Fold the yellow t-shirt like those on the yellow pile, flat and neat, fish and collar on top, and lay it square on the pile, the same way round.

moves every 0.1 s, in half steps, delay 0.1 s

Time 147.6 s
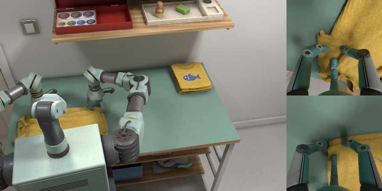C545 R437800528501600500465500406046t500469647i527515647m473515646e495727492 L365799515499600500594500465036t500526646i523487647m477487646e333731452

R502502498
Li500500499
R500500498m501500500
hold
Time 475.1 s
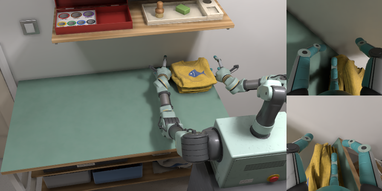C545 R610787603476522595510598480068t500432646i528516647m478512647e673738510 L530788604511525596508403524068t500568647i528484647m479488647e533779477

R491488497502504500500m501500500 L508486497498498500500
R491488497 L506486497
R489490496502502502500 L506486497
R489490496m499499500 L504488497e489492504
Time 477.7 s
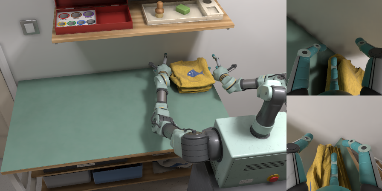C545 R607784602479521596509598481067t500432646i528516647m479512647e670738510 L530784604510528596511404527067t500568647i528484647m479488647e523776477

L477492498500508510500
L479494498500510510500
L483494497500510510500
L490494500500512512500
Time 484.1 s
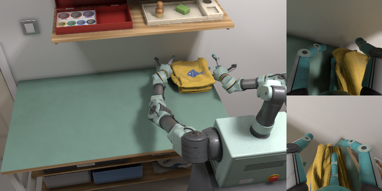C545 R607784602479521596509598481068t500432646i528516647m478513647e670738510 L537789607526533591545413519068t500568647i528484647m479487647e519764483

Rm501498499 L503478493
L503478493
L503480493
Rm499501500 L505480493
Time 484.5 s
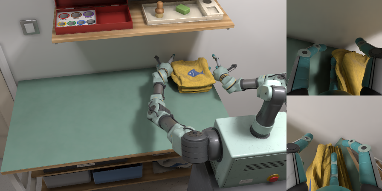C545 R607784602479521595509598481067t500432646i528516647m479511646e670738510 L537786607526533591545413519068t500568647i528484647m480486647e518764483

Rm498502501 L507482495
Rm497503502 L509482496
Rm497504502 L511484496500498498500
Rm497503502 L515486495
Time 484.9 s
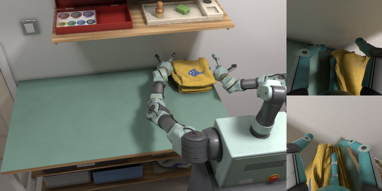C545 R607784602479521595509598481068t500432646i528516647m479513647e670738510 L537783607526533591545413519067t500568647i528484647m481486646e517763483

Rm497501500 L517488495
Rm498499499 L518492497
Rm499497498 L518494497
Rm498495497 L518494497
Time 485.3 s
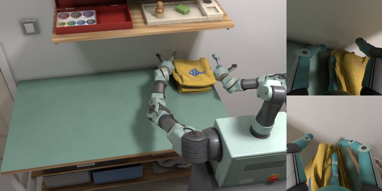C545 R607784602478521595509598481068t500432646i528516647m479514647e671737510 L539782608525533591544412519066t500568647i528484647m485485646e518763483

Rm497495498 L517494495
L517496495
Rm494500502 L515496495
Rm493503504 L513498496
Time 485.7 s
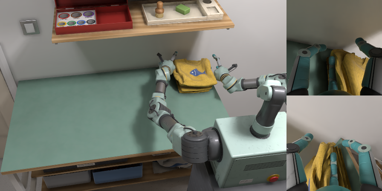C545 R608784602478521595510598481066t500432646i528516647m480509644e671737510 L540782608525533591545413519065t500568647i528484647m487484645e518763483

Rm494505504
Rm494506503
Rm496506502
Rm498504500
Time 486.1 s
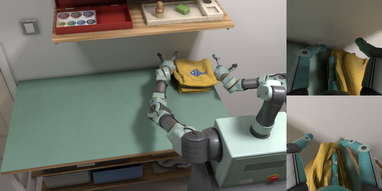C545 R608784602478521595510598481069t500432646i528516647m477514648e671737510 L541782608526533591545413519065t500568647i528484647m487484645e519763484

Rm500500498
Rm499498497
Rm498496497
Rm496495498
Rm494495499
Rm492497502
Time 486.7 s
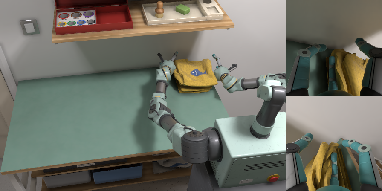C545 R608784602478521595510598480066t500432646i528516647m480510644e671737510 L541782608526533591545413519065t500568647i528484647m487485645e519763484

Rm492500504
Rm495503503
Rm497506503
Rm500508502
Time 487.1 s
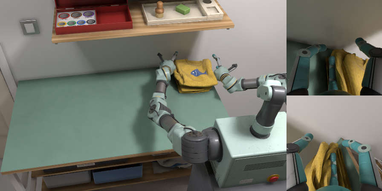C545 R608784602478521595510598481069t500432646i528516647m476511647e671737510 L541782608526533591545413519065t500568647i528484647m487485645e519763484

Rm502508501
Rm504505499
Rm503501497
Rm498497497
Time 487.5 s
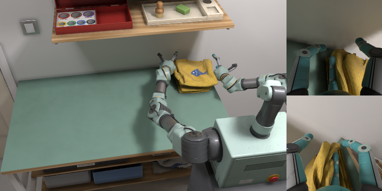C545 R607784602478521595509598481068t500432646i528516647m481517648e671737510 L541782608526533591545413519065t500568647i528484647m486485645e519763484

Rm494494498
Rm489492499
Rm487493500
Rm486496502
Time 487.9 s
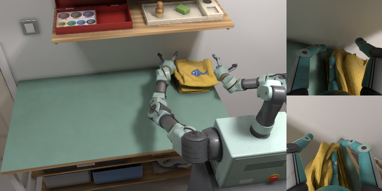C545 R608784603478521595509598481066t500432646i528516647m479509644e671737510 L541782608526533591545413519065t500568647i528484647m486485645e519763484

Rm490501503
Rm497507503
Rm506511503
Rm511508502
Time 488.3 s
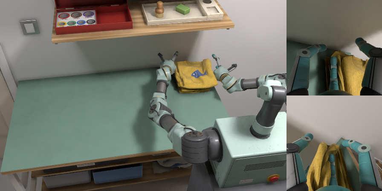C545 R607784602478521595509598481072t500432646i528516647m470508647e671737510 L542781608526533591544412519066t500568647i528484647m482488646e519763484

Rm515506499
Rm516502496
Rm508497496
Rm496494498
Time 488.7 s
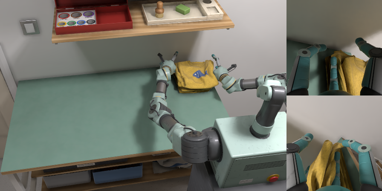C545 R607784602479521595509598481065t500432646i528516647m488518646e670738510 L541782608526533591544412519066t500568647i528484647m482488646e519763484

Rm488493500
Rm484495501
Rm483496501
Rm482498502
